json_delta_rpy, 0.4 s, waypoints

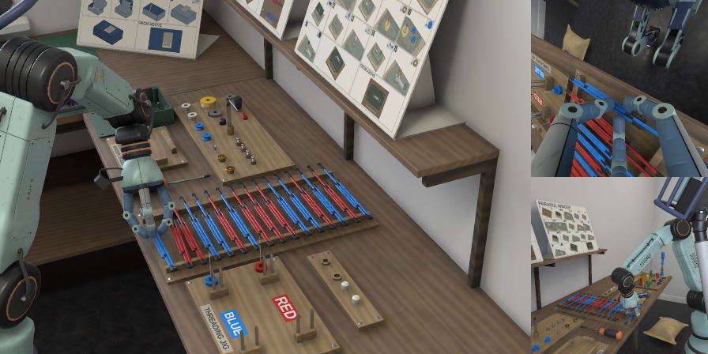R 293 146 26, -3 -54 -84, 16 83 -53, 18, tips 0 -17 146, 14 6 146, -17 9 146. Base. Camera 73 -1149 952, 29 80 -53, 93 -36 -4

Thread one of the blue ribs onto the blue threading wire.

{"arm": {"position": {"x": -2.0, "y": -1.3, "z": 1.3}, "rotation": {"roll": 4.4, "pitch": -6.5, "yaw": -9.6}, "grip": 0.23, "thumb": {"thumb_x": 0.0, "thumb_y": -7.2, "thumb_z": 0.3}, "index": {"index_x": 7.5, "index_y": 5.8, "index_z": 0.6}, "middle": {"middle_x": -4.0, "middle_y": 4.0, "middle_z": 1.0}}, "base": {"forward": -0.1, "left": -0.1, "turn_left": 0.0}}
